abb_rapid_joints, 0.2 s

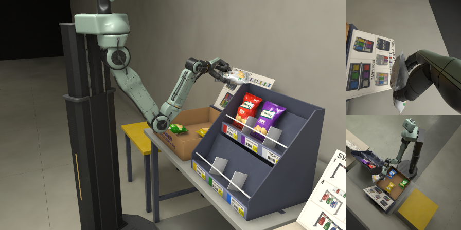R joints -60 24 126 16 -72 -57, 357 586 1170, 62 58 -53, -42 81 40, 72, tips 20 10 148, 30 100 150, 8 102 150, -13 49 78. Torso joints 620. Base. Camera 1146 -1014 1562, -56 76 -33, 81 59 -1
MoveAbsJ [-60.4,24.3,126.1,15.8,-71.9,-57.0], vmax, fine, tool0;
g_MoveTo 71.9;
Set_thumb [19.6,9.9,148.5];
Set_index [30.3,100.2,149.9];
Set_middle [8.2,101.7,150.1];
Set_ring [-13.1,48.9,78.1];
Set_torso [620.3];
Set_base [0.0,0.0,0.0];

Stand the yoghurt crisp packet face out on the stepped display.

MoveAbsJ [-56.9,27.0,128.1,12.5,-73.3,-51.3], vmax, fine, tool0;
g_MoveTo 69.7;
Set_thumb [19.6,11.9,148.4];
Set_index [30.2,99.0,149.8];
Set_middle [8.2,100.9,149.9];
Set_ring [-13.1,48.9,78.2];
Set_base [-0.1,0.0,0.0];
